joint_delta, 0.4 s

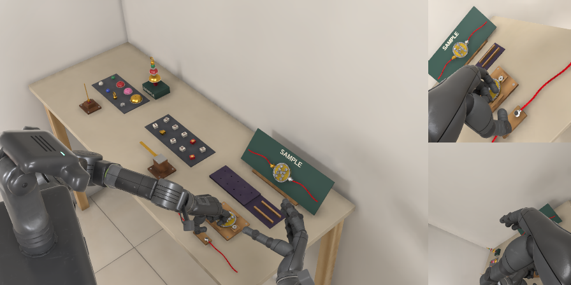R joints 34 28 -17 108 -77 48 -127, 467 -50 347, -28 94 17, 96 29 -5, 96, tips 15 -12 123, 21 106 124, 4 106 125, -13 107 122, -28 104 102. L joints 28 48 -46 125 19 -79 57, 428 203 33, 5 1 -100, -100 -1 -5, 18, tips 16 -23 106, 17 -69 108, 6 -44 74, -10 -40 66, -21 -39 59. Torso joints 279. Camera 115 -667 1228, 26 69 -68, 92 -39 -4

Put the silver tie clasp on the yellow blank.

R500500500500500500500500 L459426479520356369628498t500498500i500502500m500500501r500500501l500500501
